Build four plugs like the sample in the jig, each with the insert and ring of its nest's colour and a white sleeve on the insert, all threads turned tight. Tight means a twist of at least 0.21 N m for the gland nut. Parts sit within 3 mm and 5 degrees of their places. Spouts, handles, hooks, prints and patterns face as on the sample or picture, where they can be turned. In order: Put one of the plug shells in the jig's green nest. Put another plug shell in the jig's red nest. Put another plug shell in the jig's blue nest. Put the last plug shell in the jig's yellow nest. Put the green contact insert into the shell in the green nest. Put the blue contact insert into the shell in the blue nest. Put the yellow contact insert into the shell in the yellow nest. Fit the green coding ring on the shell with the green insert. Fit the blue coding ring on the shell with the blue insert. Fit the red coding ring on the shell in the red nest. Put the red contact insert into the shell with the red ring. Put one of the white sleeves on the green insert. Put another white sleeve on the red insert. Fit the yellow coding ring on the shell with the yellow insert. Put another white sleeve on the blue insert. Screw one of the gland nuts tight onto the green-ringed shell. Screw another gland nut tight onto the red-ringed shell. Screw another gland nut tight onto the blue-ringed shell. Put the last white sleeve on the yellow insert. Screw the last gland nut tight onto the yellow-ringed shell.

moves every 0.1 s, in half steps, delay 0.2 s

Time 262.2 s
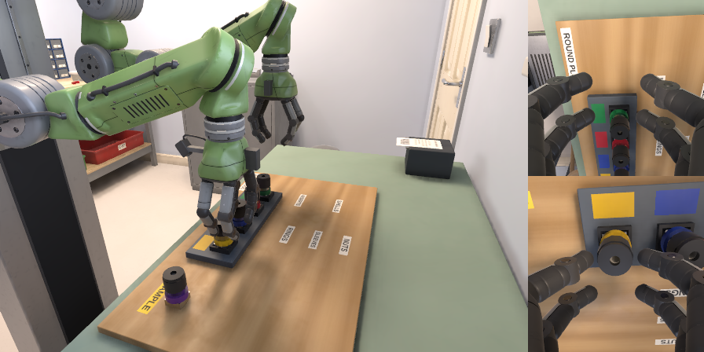C524 R485575370500600500528500596038t518473646i518527647m482526646r482474646e410527375 L506559440500600500591500459041t519528646i518471647m482472647r482528647e436522462

R492490516500390500500e496506505
R488496515500390500500e494508504
R487496512500390500500
R482500508500390500500
R481498506500390500500
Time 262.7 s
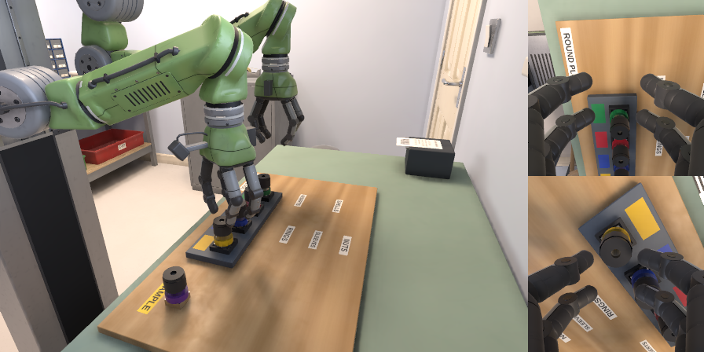C524 R484571374500600500432500574038t518473646i518527647m482526646r482474646e409524377 L506559440500600500591500459041t519528646i518471647m482472647r482528647e436522462

R482500502500390500500
R481500499500390500500
R481502495500390500500
R483504494500390500500
R484514490500390500500
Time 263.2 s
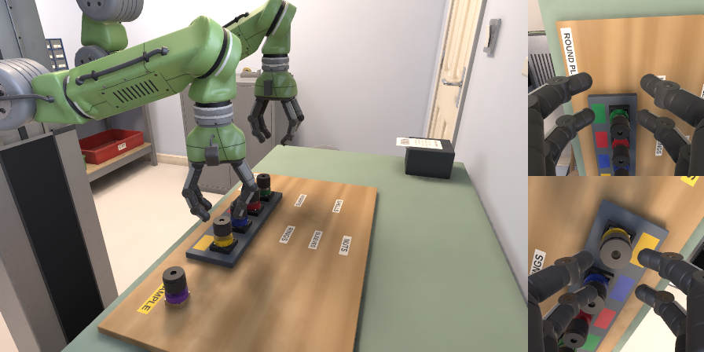C524 R480571376500600499402500480038t518473646i518527647m482526646r482474646e404522377 L506559440500600500591500459041t519528646i518471647m482472647r482528647e436522462

R488524487500390500500
R491520484500388500500
R493510485500392500500
R494502487500414500500
R496500492500442500500
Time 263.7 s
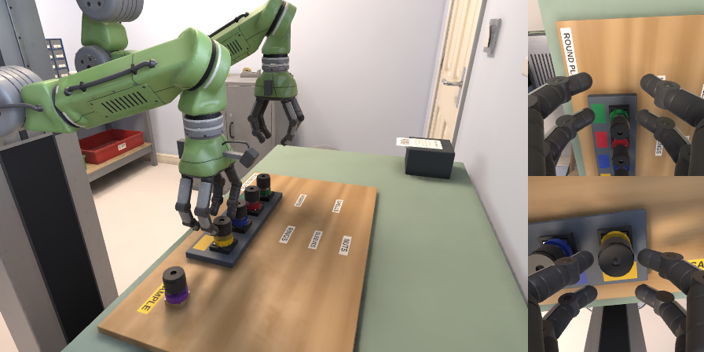C524 R477575373500600500466500406038t518473646i518527647m482526646r482474646e400524377 L506559440500600500591500459041t519528646i518471647m482472647r482528647e436522462

R498498495500470500500
R498498499500490500500
hold
hold
Rt500502500i500497500m500498500r500502500
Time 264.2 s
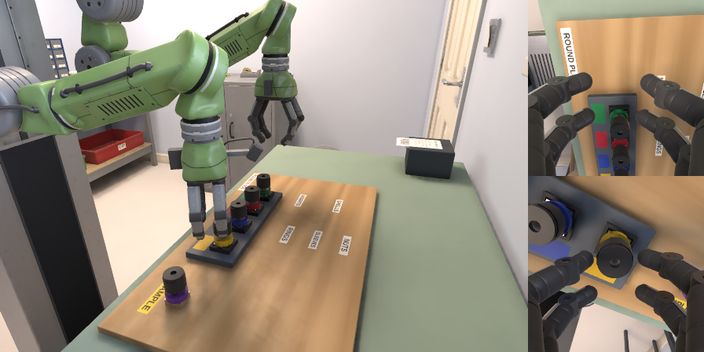C524 R476576371500600500513500401038t518473646i518527647m482526646r482474646e400524376 L506559440500600500591500459041t519528646i518471647m482472647r482528647e436522462

Rt500508500i500492500m500492500r500508500
Rt500512500i500488500m500488500r500511500
Rt500512500i500488500m500488500r500512500
Rt500502499i500495498m500497499r500503499
Rt500507496i500486494m500492496r500508496
Rt500513493i500477489m500486492r500514492
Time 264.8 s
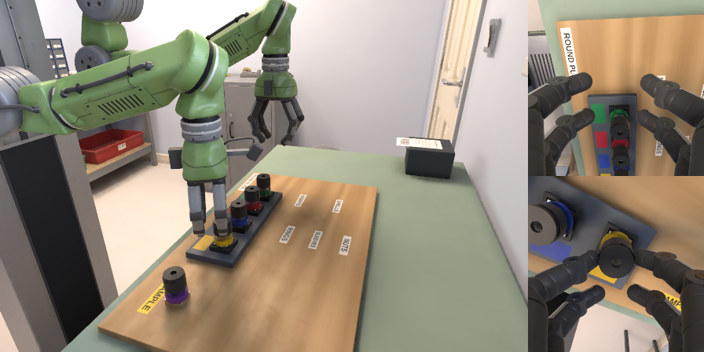C524 R476575371500600500512500401027t518480648i518522648m482516647r482483647e400524376 L506559440500600500591500459041t519528646i518471647m482472647r482528647e436522462

Rt500516493i500477490m500485492r500515492
R497498501500504500500t500519493i500476490m500487494r500513494e504506500
R499500504500524500500i500476491m500492497r500509497e506524500 Le503500499
R499500508500550500500r500508497e510538502 Le503498499
R500500513500580500500t500517494e510532502
